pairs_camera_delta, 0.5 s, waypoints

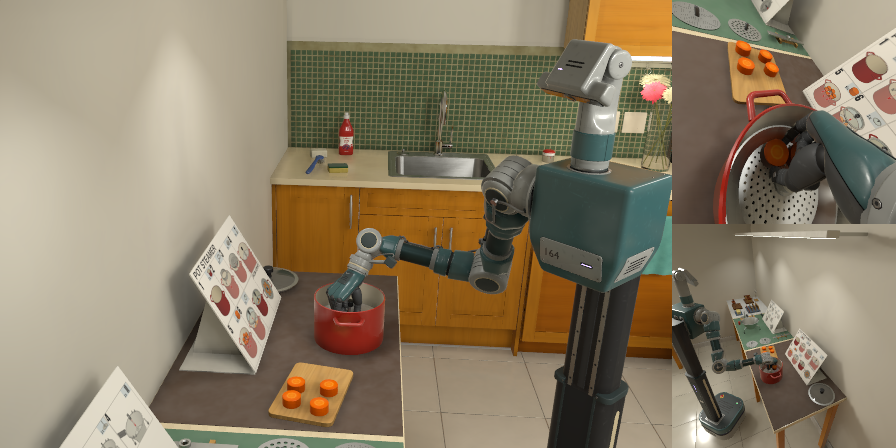R 30 262 1753, 6 96 27, -79 21 -57, 22, tips 15 22 125, 15 72 125, 7 45 63, -10 43 56, -22 42 51. Base. Camera 912, 2 -94 -34

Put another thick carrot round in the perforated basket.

grip=+8 thumb thumb_x=+0 thumb_y=-5 thumb_z=+0 index index_x=+0 index_y=+5 index_z=+0 middle middle_x=+0 middle_y=-1 middle_z=+5 ring ring_x=+0 ring_y=-2 ring_z=+3 little little_x=+0 little_y=-2 little_z=+4
